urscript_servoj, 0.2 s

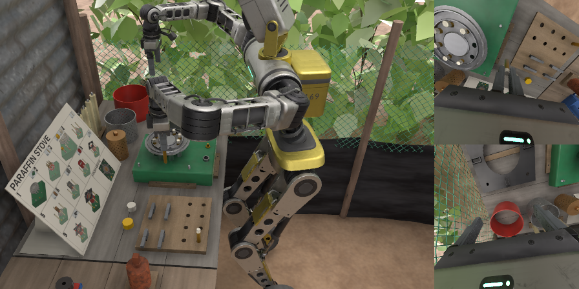R joints 106 69 -97 100 -83 97 -138, 423 -363 236, 0 0 -100, 19 98 0, 110. L joints 107 32 -107 109 -79 78 -106, 402 96 180, 0 0 -100, 0 100 0, 10. Torso joints 396. Base. Camera 363 1114 947, -10 -79 -60, -99 13 0
servoj([1.8581, 1.2127, -1.6941, 1.7539, -1.4439, 1.6943, -2.4076]) # right
rq_move(0) # right
servoj([1.8607, 0.5510, -1.8630, 1.8970, -1.3791, 1.3695, -1.8556]) # left
rq_move(231) # left
set_torso([0.396])
set_base([0.000, 0.000, 0.0000])

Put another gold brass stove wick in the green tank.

servoj([1.8615, 0.3890, -1.8384, 1.7767, -1.3385, 1.3685, -1.8176]) # left
rq_move(238) # left
